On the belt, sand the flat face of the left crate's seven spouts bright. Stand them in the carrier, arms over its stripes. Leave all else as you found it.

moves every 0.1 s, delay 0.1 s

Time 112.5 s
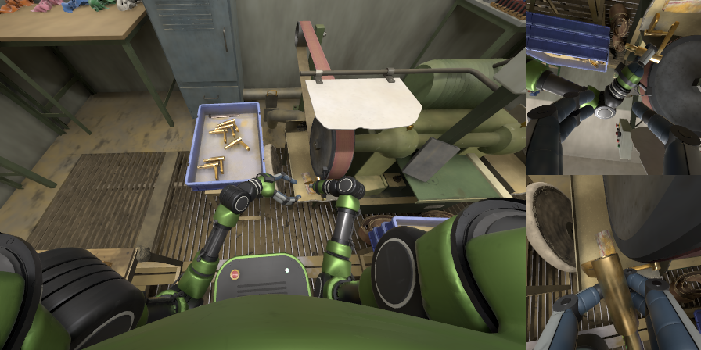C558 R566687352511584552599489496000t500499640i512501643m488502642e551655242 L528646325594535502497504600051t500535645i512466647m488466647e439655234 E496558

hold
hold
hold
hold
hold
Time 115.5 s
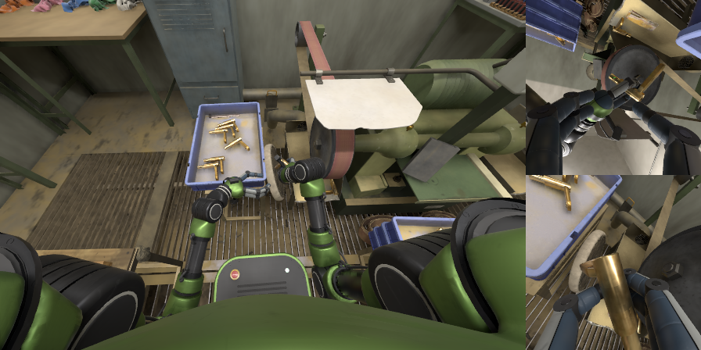C558 R524656362505562579571443541000t500499640i512501642m488501642e552655252 L498648335591522535461519590051t500535645i512466647m488466647e438652217 E496558

R470478514506481489500 L476500502498491496500
R469481514505480490500 L476500502498491496500
R468485515504479490500 L476499502498491496500
R468488516504479491500 L476499502498491496500
R467492516503479491500 L477499501498491496500
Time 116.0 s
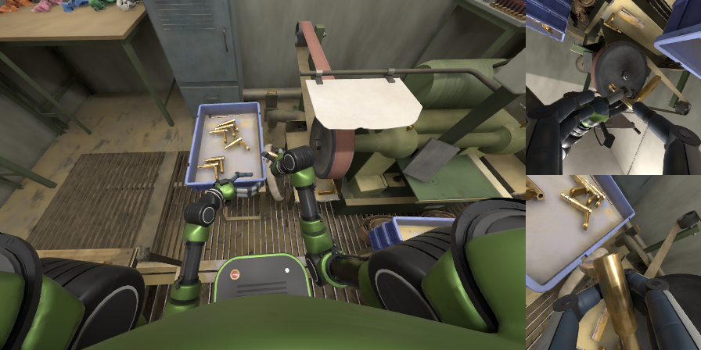C558 R512649368492556582550431552000t500499640i512501642m488501642e548654262 L489648336587519545451523584051t500535645i512466647m488466647e440651213 E496558

R467495517502479492500 L477499501498491496500
R468498517502478492500 L477499500498491496500
R468501517501478493500 L477498501498490496500
R469503517501478494500 L477499500498490496500
R469505518500478494500 L477498500498491496500
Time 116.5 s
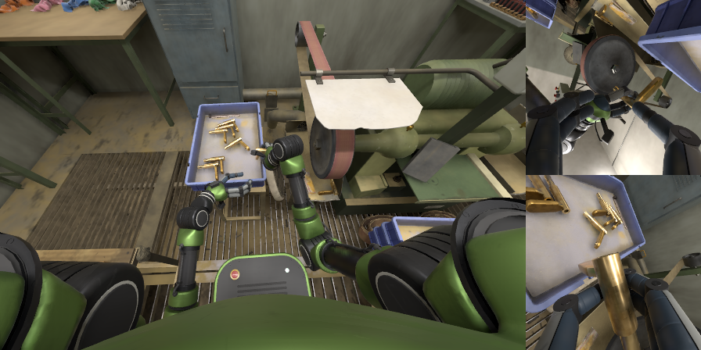C558 R499648375475556579525425561000t500499640i512500642m488501642e544651272 L480648337582516555443529577051t500535645i512466647m488466647e442649208 E496558

R470507518500477495500 L477498500498491496500
R471508517500477495500 L477498500498491496500
R472508517500477496500 L478498500498491496500
R474508517500477496500 L478498500498491496500
R475508516500477497500 L478497500498491496500
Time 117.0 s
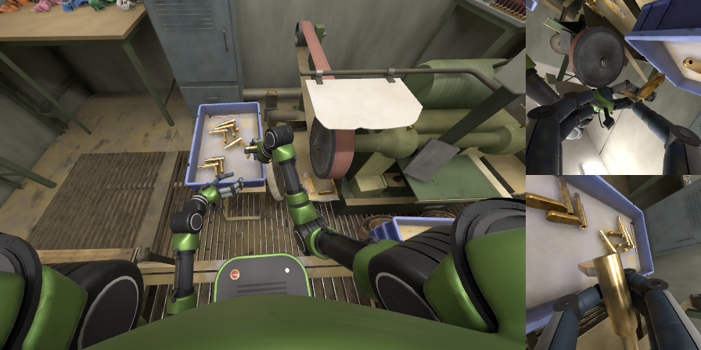C558 R487652382456558569501424565000t500499640i512500642m488501642e540647283 L471647338576513564436534569051t500535645i512466647m488466647e445648205 E496558

R477508516500477497500 L478497500498491496500
R479507515500477497500 L479497500498491496500
R481505515500477497500 L479497500497491496500
R482503514501477497500 L479497501497491496500
R484502513501478497500 L480496502497491496500
